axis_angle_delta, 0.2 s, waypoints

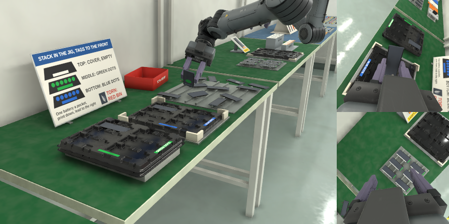R 428 -459 228, 41 -23 -88, -46 -89 2, 94. L 170 528 171, -12 73 -67, 89 38 24, 37. Base. Camera -527 1456 481, 61 -71 -36, -76 -65 1

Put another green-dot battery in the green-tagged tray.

right position: 0.0 0.0 0.0
left position: -0.6 1.1 -0.3; rotation: -0.51 0.59 -0.62 6.4; gripper: 2.7
base: 0.0 0.0 0.0
